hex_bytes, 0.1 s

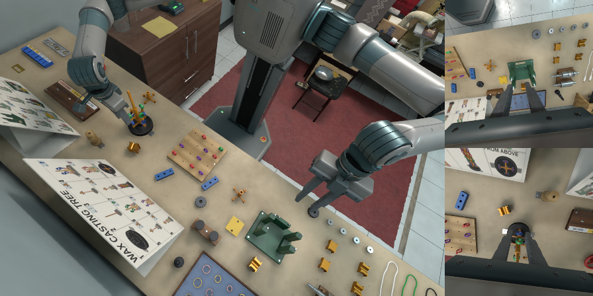R -286 716 479, 8 99 12, -81 -1 58, 35. L 311 576 147, -15 96 -21, 81 0 -58, 35. Base. Camera 1696, 11 88 46, 99 -12 0

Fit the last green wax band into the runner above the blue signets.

7E26E87E3800800800B9C800800800800800800B97800800800
